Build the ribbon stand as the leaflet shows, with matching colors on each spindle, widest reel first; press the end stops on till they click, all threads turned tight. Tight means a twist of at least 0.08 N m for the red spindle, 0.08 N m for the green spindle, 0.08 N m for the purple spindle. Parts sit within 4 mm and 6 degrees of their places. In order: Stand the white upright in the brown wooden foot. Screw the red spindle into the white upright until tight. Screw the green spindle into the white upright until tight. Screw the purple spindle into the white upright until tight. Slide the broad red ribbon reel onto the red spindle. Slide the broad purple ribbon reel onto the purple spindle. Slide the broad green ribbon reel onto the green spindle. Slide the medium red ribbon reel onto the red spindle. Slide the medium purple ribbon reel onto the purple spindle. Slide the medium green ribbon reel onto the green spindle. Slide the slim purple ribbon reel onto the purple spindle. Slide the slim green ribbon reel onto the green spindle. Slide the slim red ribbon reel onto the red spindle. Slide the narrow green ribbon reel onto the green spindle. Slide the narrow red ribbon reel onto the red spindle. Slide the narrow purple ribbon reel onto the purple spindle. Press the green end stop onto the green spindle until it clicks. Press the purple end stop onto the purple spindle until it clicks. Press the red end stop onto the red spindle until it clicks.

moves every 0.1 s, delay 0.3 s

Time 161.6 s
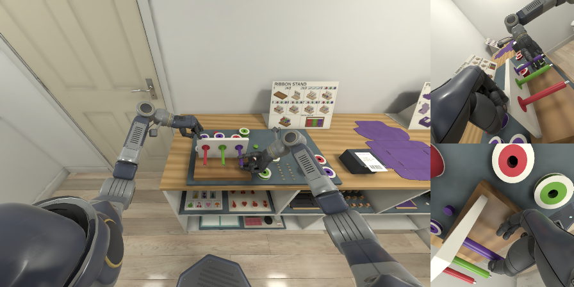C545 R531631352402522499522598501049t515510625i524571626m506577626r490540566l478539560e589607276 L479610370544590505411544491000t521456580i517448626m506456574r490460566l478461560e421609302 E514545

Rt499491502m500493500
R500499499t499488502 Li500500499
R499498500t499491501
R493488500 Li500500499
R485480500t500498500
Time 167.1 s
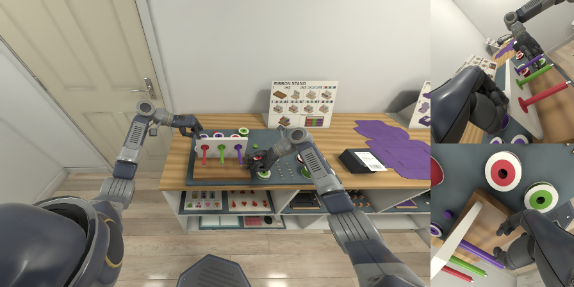C545 R533628352402521499521598501024t516538621i524571626m506582626r490540566l478539560e589606276 L479609370544590506411544491000t521456580i517452624m506456574r490460566l478461560e420608302 E514545

R498533501m500499500e497507495 Li500500499
R510521500t500499500 Li500501499
R513514500t501508499 Li500501499
R517509501t501512500m500512502
R521505501t501514499m500514502
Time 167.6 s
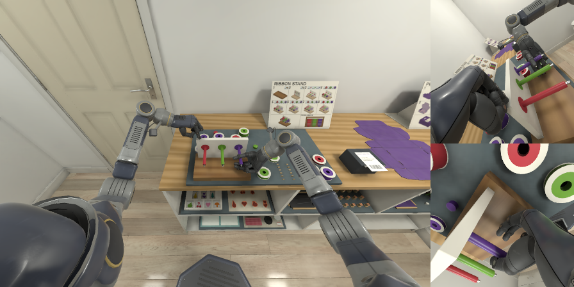C545 R524633352402521499521598502040t514513625i524571626m506563624r490540566l478539560e586608277 L479610370544590505411544491000t521456580i517450625m506456574r490460566l478461560e420609302 E514545

R522502501t501517499m500515502
R522499501t501520498m500513501
R523498501t501523498m500509501
R522495501t501525497m500503500 Li500504498
R516492501499500499500t501525496m500495499
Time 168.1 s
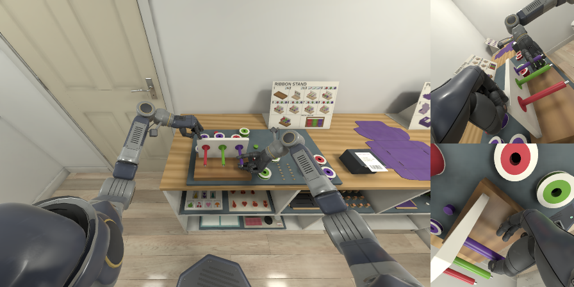C545 R529631352402522499522598502047t515510625i524571626m506573625r490540566l478539560e589607276 L479610370544590505411544491000t521456580i517448626m506456574r490460566l478461560e421609302 E514545

R507486501500501496500t500508499i500494500 Li500502499
R498482499502505492500t499498502m500488500
R490481497504510488500t500497501i499496499m500498500 Li500500499
R488487496504512486500t500495501i500498499m500498500
R489495496505512487500t500499500i500498499m500499499e503499498
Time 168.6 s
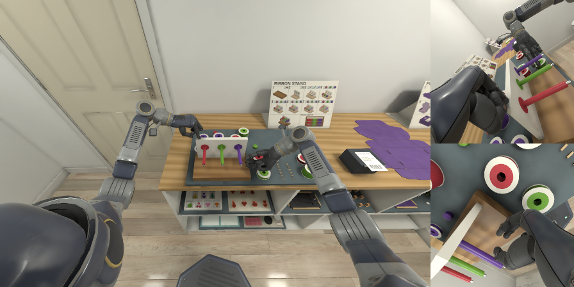C545 R536626352403526501526597501021t516535623i524568626m506573625r490540566l478539560e591605275 L479610370544590505411544491000t521456580i517451625m506456574r490460566l478461560e420609302 E514545

R491499497506512487500t500506499i500495499m500494499r500500498l501500499 Li500501499
R492500497506511486500t500498500i500500501m500497500r499500500l501500500 Li500501499
R491501497506511486500t500501500i500501500m500499500r500500501
R492502497507511487500t500495501i500502501m500499501r500500501 Li500500499
R493502496508510487500i500501500
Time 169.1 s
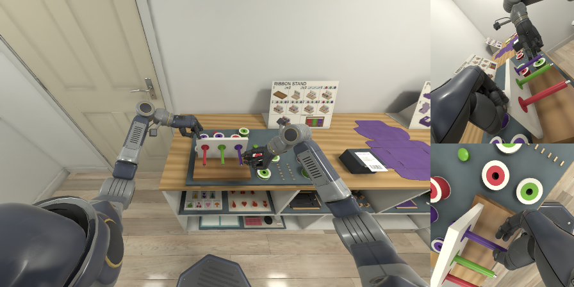C545 R531622351414546523548588501018t515533624i524563625m506568625r490540566l479539559e592605274 L479610370544590505411544491000t521456580i517450625m506456574r490460566l478461560e420609302 E514545

R494502496508509486500
R495501497509509486500
R496501497510509486500
R496502497510509486500e493496509
R496502497509508487500e493495510
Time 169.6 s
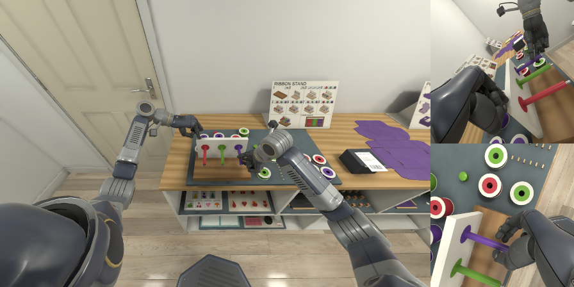C545 R528623350438562548571570502021t515529624i524565625m506565626r490540566l479539560e589605277 L479610370544590506411544491000t521456580i517449625m506456574r490460566l478461560e420609302 E514545

R498501499506504493500
R499500500502501498500 Li500501499
hold
hold
R501500501t500504500i500496500m500495500
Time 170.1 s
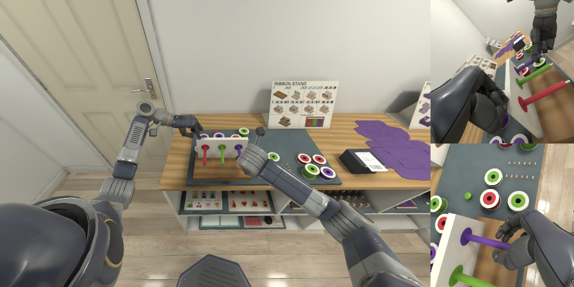C545 R527624349457563565584555502021t515529624i524565625m506565626r490540566l479539560e587604280 L479610370544590505411544491000t521456580i517449625m506456574r490460566l478461560e420609302 E514545

R501500502t500505500i500495500
R501500502i500495500m500494500
R500500502t500504500i500495500m500494500
Rt500499500i500495500m500494500
R500501502m500499500
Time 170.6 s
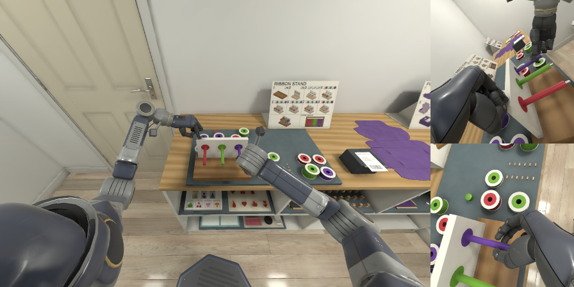C545 R527624349457564564584555502013t515533624i524561625m506561626r490540566l479539560e587604280 L479610370544590506411544491000t521456580i517449625m506456574r490460566l478461560e420609302 E514545

Rt501513496i499495498m500495497r500500499l500500499
R499500502500500501500t503526491i498491496m499490494r500500497l500500497
R500500501500500506500t504534485i497486494m499486492e499510492
R502501501500500511500t504531485i497485493r500500497l501500497e499520483
R503502501500500517500t505531486i497484493m499485492r500500497l501501497
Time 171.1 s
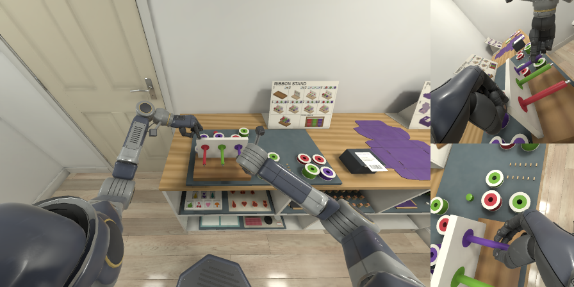C545 R527624350457564564584555501008t515534624i524557625m506556625r490540566l479539559e586604280 L479610370544590506411544491000t521456580i517449625m506456574r490460566l478461560e420609302 E514545

R503503501500500521500
R503503500500499523500t506532485i497486494r500500497l500500498 Li500502499
R503503500500499525500l500500498
R502503500500500525500r500501497l500500498e499519469
R502504500500500525500
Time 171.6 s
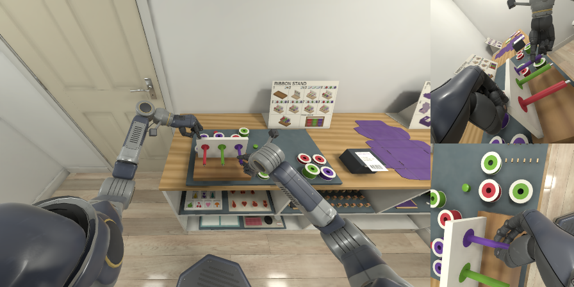C545 R527624350441549564565576501005t513535624i524556624m503555625r490540561l479540555e587612271 L479610370544590506411544491000t521456580i517449625m506456574r490460566l478461560e420609302 E514545

R502504500500499524500t508533484r500501498l500501499
R501503500500499523500
R501503500500499521500
R501502500500499518500t509533484r500501499l500501499
R501501500500499511500
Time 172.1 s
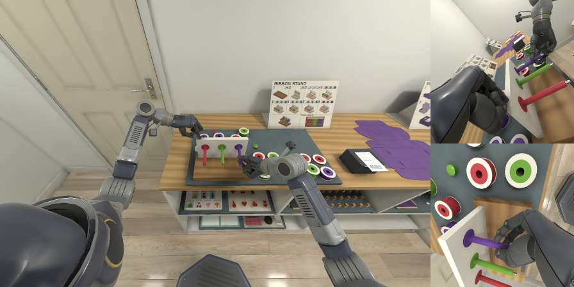C545 R528624351424514564519598501005t512535624i524555624m503554624r490541557l478541552e584624252 L479610370544590506411544491000t521456580i517449625m506456574r490460566l478461560e420609302 E514545

hold
Rt510534484r499501499
hold
Rt508526490i497490497m502489495
R501499499500500496500t503509497i499497499m501497498r501500500
R500498499500500491500t500499500i500501500m499501500e508494506
R499497499500499486500t499498500i500502500m499501500
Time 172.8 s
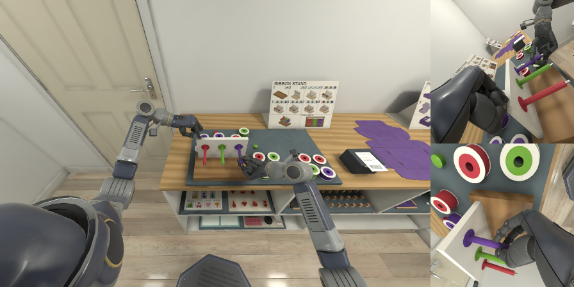C545 R528625351423501564502600501005t511535624i524554624m503554625r490542556l478542551e581627248 L479610370544590506411544491000t521456580i517449625m506456574r490460566l478461560e420609302 E514545

R499497499500499482500t499497500i500503500m499502499
R498497499500500478500t499496500i500503500m500503499
R497498499500500475500t502495500i500507500m501506499r499499504l500498504
R498497499500500474500t503497500i499507501m502506500l500499503e509481530
R498497499500500474500t503499500i499504501m502504501r500498507l501498506
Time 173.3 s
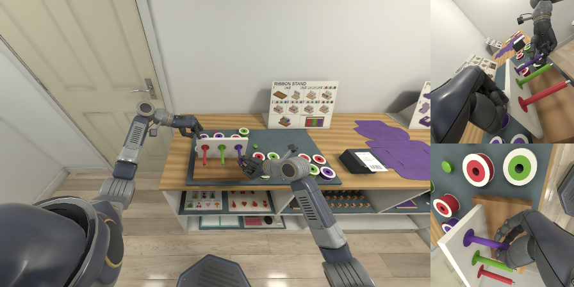C545 R528624350425516564522598501011t511532624i525558624m502558626r491542556l478542551e584624253 L479610370544590506411544491000t521456580i517450625m506456574r490460566l478461560e420609302 E514545

R498497499500500475500m503502501l501499504
R497497499500500476500t501501500r500500504l500500503e498479530
R497498500500501480500r500500502l500500502
R498499500500501485500r500500502
R499500500500500492500
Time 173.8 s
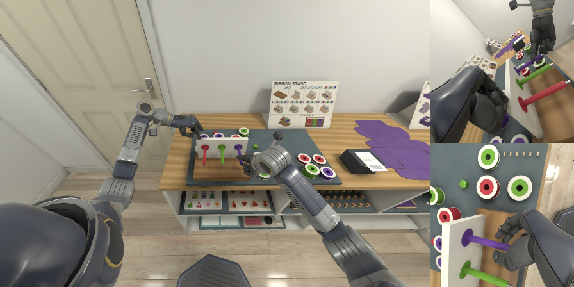C545 R527624349443552564569573502022t514528624i524565625m506565625r491540564l479539557e587611272 L479610370544590506411544491000t521456580i517449625m506456574r490460566l478461560e420609302 E514545

Rl500500501
hold
R500500500 Li500501499
hold
hold
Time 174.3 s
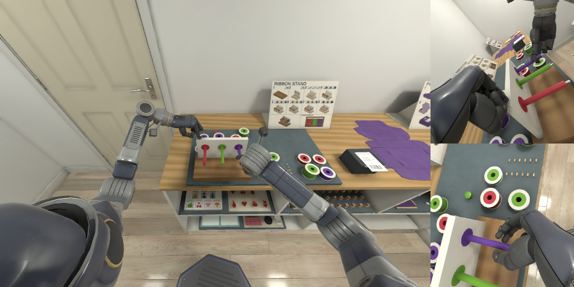C545 R527624349454561564581559502021t515529624i524565625m506565626r490540566l478539559e585608277 L479610370544590506411544491000t521456580i517449625m506456574r490460566l478461560e420609302 E514545

hold
R499500500
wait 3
R500500501t500505500i500495500m500495500
hold
R500500501t500505500i500495500m500494500
R500500502t500505500i500495500m500494500
Ri500499500m500494500
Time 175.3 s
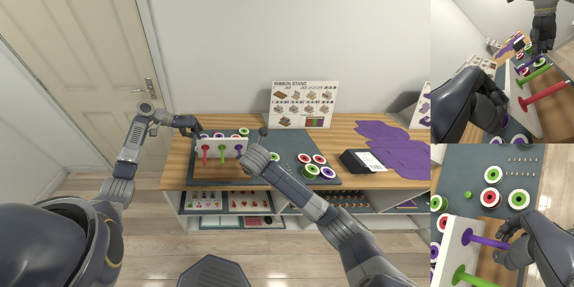C545 R527623349454561564581559502019t515530624i524564625m506564626r490540566l478539560e585608277 L479610370544590506411544491000t521456580i517449625m506456574r490460566l478461560e420609302 E514545

R500500502t501506498i499497499m500497498
Rt503518493i498491496m499492495r500500498l501500498
R500500502500500501500t504529487i497485494m499487492r500500497
R501501502500500506500t505530486i497484494m499485492l501500497
R502502501500500513500t505530486m499485492r500500497
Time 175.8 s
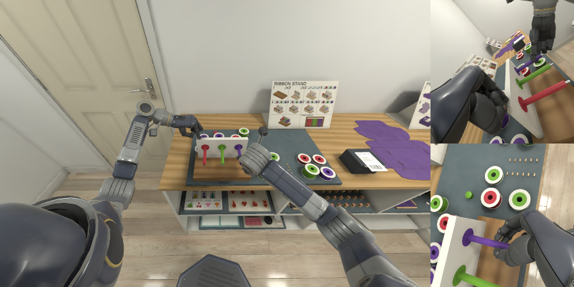C545 R527623350454561564581559502009t514535624i524559626m506558626r490540566l478539560e585608277 L479610370544590506411544491000t521456580i517449625m506456574r490460566l478461560e420609302 E514545

R502503501500500521500i498484493r500500497l501500498e508516476
R502503501500499526500i498485494l500500498
R502504501500499528500r500500497l500500498
R501504501500499529500
R501504500500499529500t508532484i497488495m500487493r499501497l500501498e493519468
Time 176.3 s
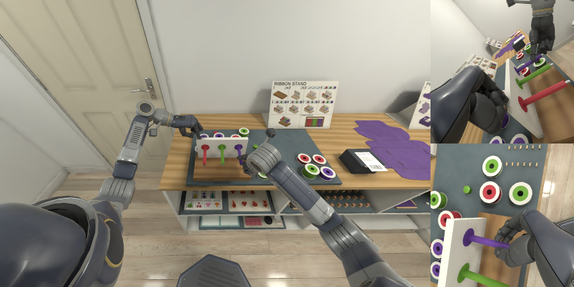C545 R527624350443552564568573501006t513536624i524557625m505557625r491540562l479539556e587612271 L479610370544590506411544491000t521456580i517449625m506456574r490460566l478461560e420609302 E514545

R500503500500499528500
R500503500500499525500
R500503500500499522500t510533484r500501499l500501498
R499502501500500514500
hold
